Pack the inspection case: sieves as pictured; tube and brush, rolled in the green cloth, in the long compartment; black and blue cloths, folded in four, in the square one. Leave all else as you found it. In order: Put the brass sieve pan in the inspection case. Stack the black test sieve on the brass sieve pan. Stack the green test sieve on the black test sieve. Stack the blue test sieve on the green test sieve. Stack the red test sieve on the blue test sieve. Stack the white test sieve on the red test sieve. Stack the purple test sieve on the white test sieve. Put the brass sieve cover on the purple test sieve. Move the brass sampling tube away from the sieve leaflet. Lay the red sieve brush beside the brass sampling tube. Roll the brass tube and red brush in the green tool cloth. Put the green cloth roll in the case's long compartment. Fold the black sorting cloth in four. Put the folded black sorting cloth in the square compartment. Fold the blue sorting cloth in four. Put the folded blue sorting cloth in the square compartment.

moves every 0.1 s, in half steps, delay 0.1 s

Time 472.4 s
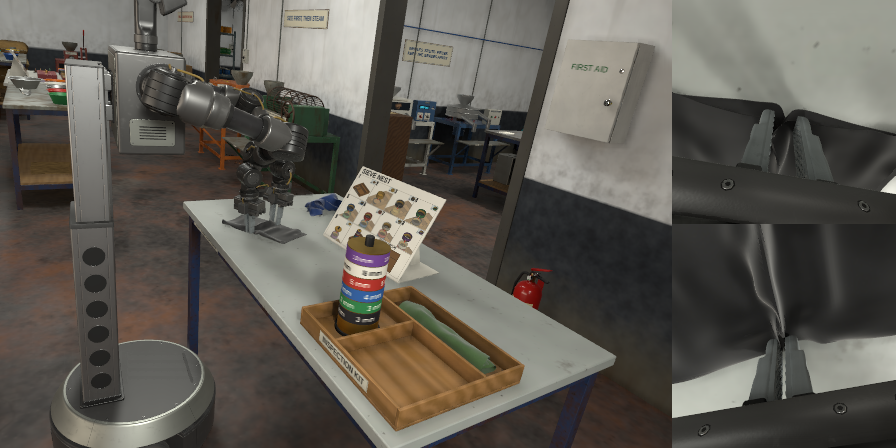C520 R443666651505599509585500448005e476571604 L462666681495599491585500448018e424560715

L497506501502500501497
hold
hold
hold
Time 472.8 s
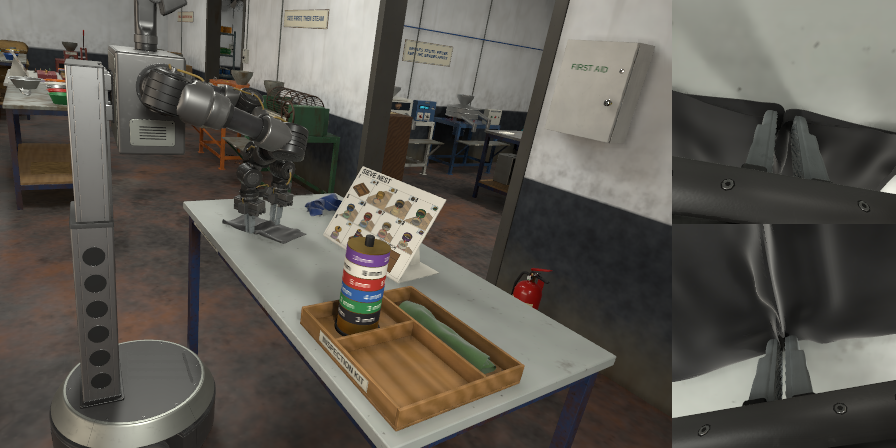C520 R443666651505599509585500448005e476571604 L462666681495599491585500448015e425560714

L497506501499500502497
L497506501499500502508
hold
L497506501500500500497
hold
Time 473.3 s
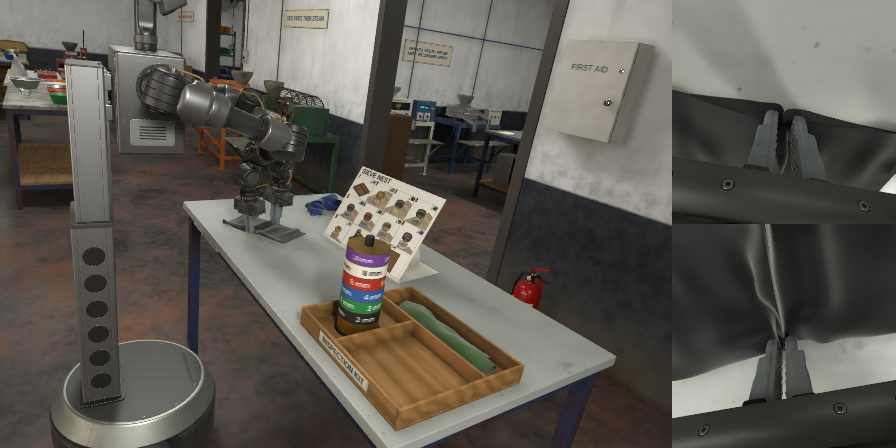C520 R443666651505599509585500448005e476571604 L462666681494599491585500448014e425560715

hold
hold
L498506499502500501497
hold
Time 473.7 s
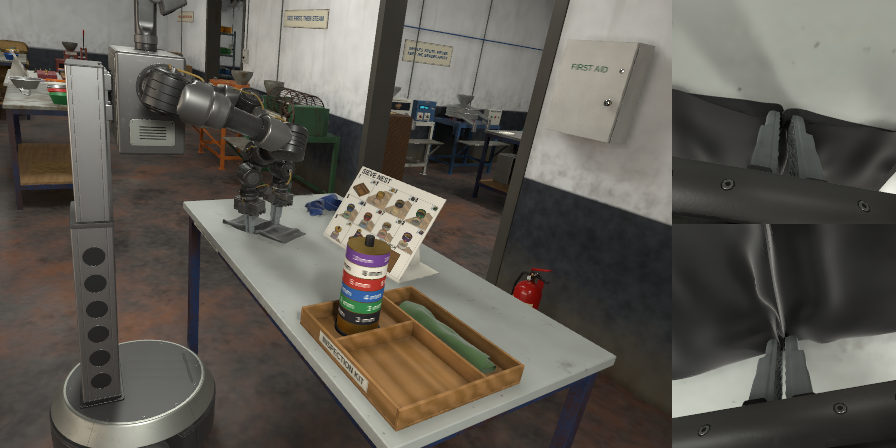C520 R443666651505599509585500448005e476571604 L462666681495599491585500448007e425560715

hold
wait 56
R500498500 L499500502
R500494500 L499494502
R500488500 L500488500
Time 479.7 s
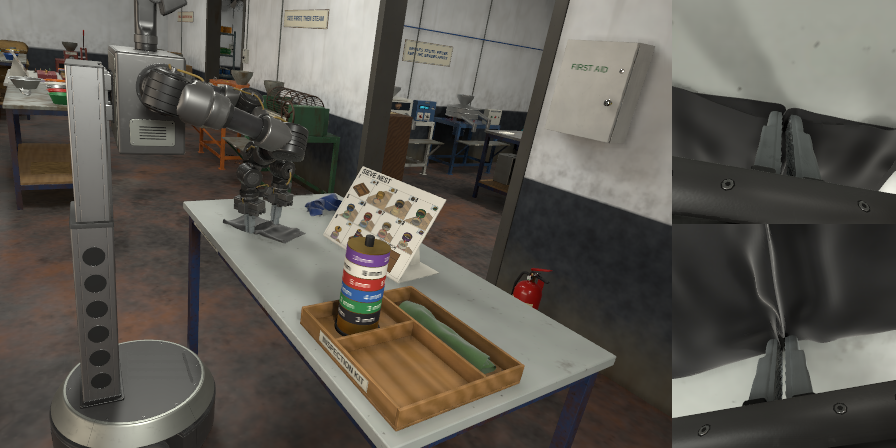C520 R443666651505599509585500448005e477570604 L462666682494599492585500448006e425560715

R500482500 L498480499500500500495
R500474500 L500472500
R500466500 L500466500
R500460500 L500460500
